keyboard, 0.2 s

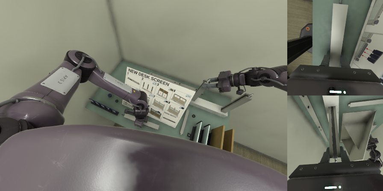R 362 536 367, -66 69 31, -43 -1 -90, 30. L -18 755 201, -1 100 -1, 35 1 94, 30. Base. Camera 770, 0 88 48, 100 0 0

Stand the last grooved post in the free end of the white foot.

R> a1 f3 s1 x30 L> x30
